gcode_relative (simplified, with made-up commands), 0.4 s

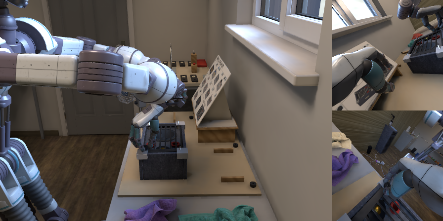R 547 -77 1007, -3 -3 -100, -93 -37 4, 13, tips 20 41 153, 34 74 155, 9 74 154. L 681 356 1033, 32 -35 -88, -58 67 -47, 58, tips 22 -18 153, 34 -97 155, 9 -97 155. Base. Camera 657 -1186 1588, -2 93 -37, 100 1 -3

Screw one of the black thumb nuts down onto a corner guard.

T1 G91 G1 X0.0 Y-1.0 Z0.1 A0.2 B-0.3 C-48.1 S0.0
T1 M100 (index) -0.8 -2.5 -1.0
T2 G91 G1 X0.0 Y0.0 Z0.0 A0.0 B0.0 C0.0 S58.3
